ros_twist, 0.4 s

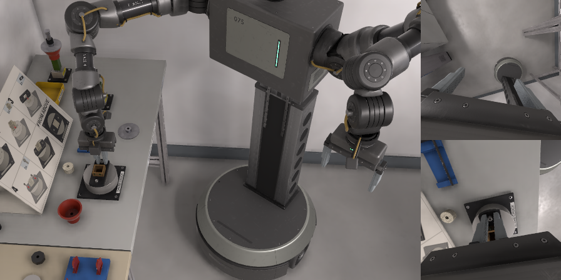R 546 -312 73, 0 0 -100, -55 84 0, 14. L 416 444 464, 0 0 -100, 0 -100 0, 110. Camera 1184 622 1413, -52 -39 -76, -60 80 0

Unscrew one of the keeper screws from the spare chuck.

right_twist: {linear: {x: -0.019, y: -0.037, z: 0.002}, angular: {x: 0.00, y: 0.00, z: 0.00}}
right_gripper: {position: 0.013}
left_twist: {linear: {x: -0.004, y: 0.003, z: -0.001}, angular: {x: 0.00, y: 0.00, z: 0.00}}
left_gripper: {position: 0.110}
